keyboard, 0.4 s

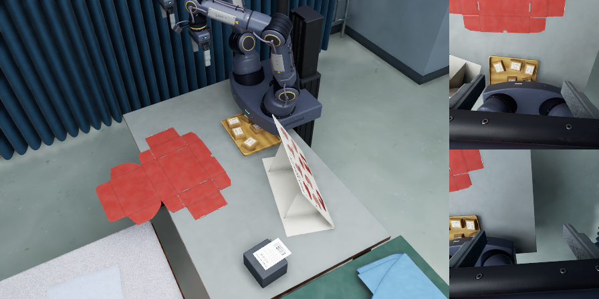R -308 882 1696, 0 100 0, -43 0 90, 110. L -143 875 1377, 0 100 0, -44 0 90, 110. Base. Camera 2132, -4 72 69, 100 6 0

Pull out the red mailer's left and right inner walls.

R> d2 r1 w1 L> d2 r1 w1 B 17 0 0.0
